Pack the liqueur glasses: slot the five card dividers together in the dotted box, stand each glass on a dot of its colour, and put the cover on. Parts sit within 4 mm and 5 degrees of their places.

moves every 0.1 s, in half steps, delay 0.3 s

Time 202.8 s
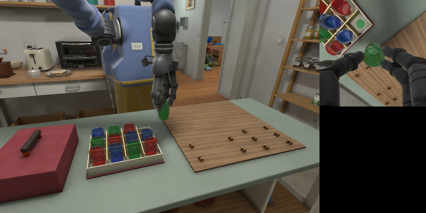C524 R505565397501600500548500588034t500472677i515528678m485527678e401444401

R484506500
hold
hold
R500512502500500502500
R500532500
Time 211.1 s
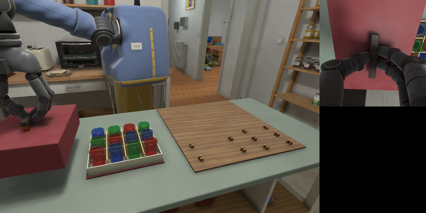C524 R415556359500600500596500527010t500485676i515517678m485517678e332459427

R547494516500464500500e525488486
R546496514500464500500e525490486
R544496514500464500500e525490486
R544496514500462500500e525490486
R546494514500462498500e527490485
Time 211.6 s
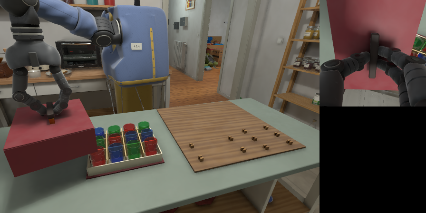C524 R427554362500600500583500556010t500485676i515517678m485517678e340453423

R547496516500464498500e527492485
R545496516500464500500e528490487
R544496514500464500500e530490487
R544496514500464500500e530490487
R545496516500464500500e530490487
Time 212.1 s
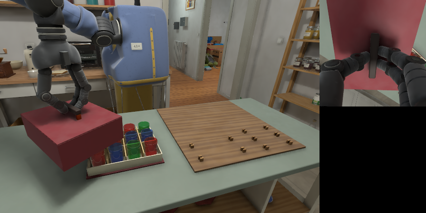C524 R439554366500600500558500581010t500485676i515517678m485517678e348448420

R547496516500464500500e530490487
R544496514500464500500e530490487
R544494514500464500500e530490487
R546494514501464498500e530492489
R547496516502464500500
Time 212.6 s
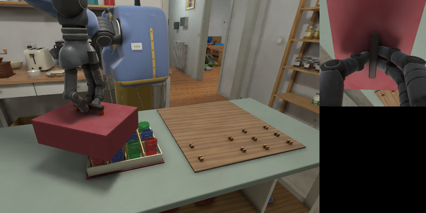C524 R451554369499600500527500596010t500485676i515517678m485517678e357444416

R543498517500464500500
R544498514500464498500
R544500514500466498500
R538504514500474500500
R531506511500484500500
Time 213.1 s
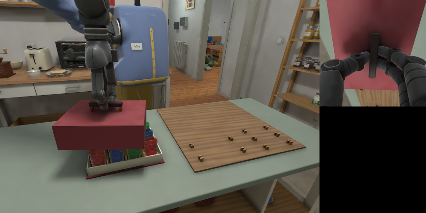C524 R464554372499600500492500600010t500485676i515517678m485517678e367440413

R518502506500492500500e515498494
hold
hold
hold
hold
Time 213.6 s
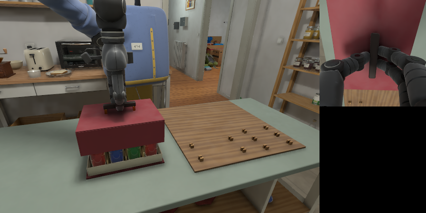C524 R472556375500600501471499596010t500485676i515517678m485517678e375439411

hold
R502512501
R502528501
R500542502502500500500
R500544502502500500500
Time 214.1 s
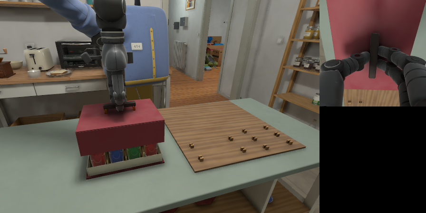C524 R472556375500600501471499596010t500485676i515517678m485517678e375439411

R500536502
R501524504500500500500e506510492
R501518504e506510492
R502518501e504516491
R500520502e502518491
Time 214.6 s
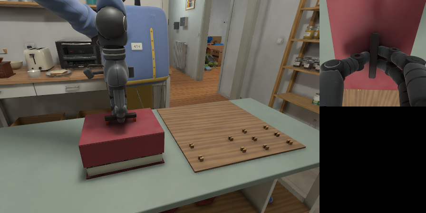C524 R472567374500600502471498596010t500485676i515517678m485517678e376445407

R500518502
R500516502
R501514504
R501506504
hold
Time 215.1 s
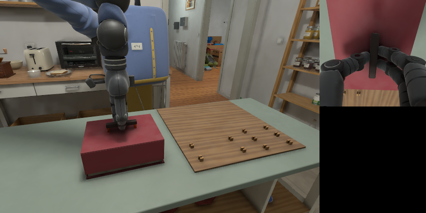C524 R472573374500600502471498596010t500485676i515517678m485517678e377447406

hold
R500498502t500510496i500492497m500491497
R500500502t500499500i500499500m500499500
Rt500499500i500501500m500502500
Rt500498500i500503500m500503500
Rt500497500i500504500m500504500
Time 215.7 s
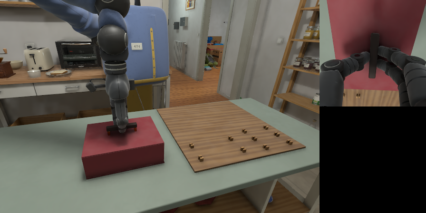C524 R472576374500600502471498596011t500484676i515518678m485517678e377448405

Rt500491500i500509500m500508500
Rt500483500i500514500m500513500
Rt500486500i500511500
R503488503t500495500i500503500m500503500
R503474503t500493500i500507500m500507500
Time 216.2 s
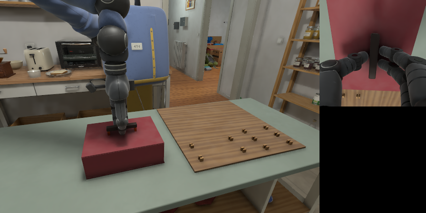C524 R472576374500600502471498596024t500477676i515524678m485524678e377449405

R501450504t500486500i500514500m500514500
R499422502e494466520
R501404504e496454526
R501400504e498456527
R501412504
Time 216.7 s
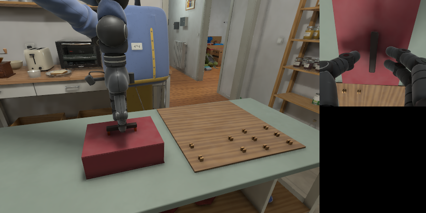C524 R472569374500600502471498596058t500459677i515539678m485539678e376446406

R500434502
R502460501
hold
hold
hold
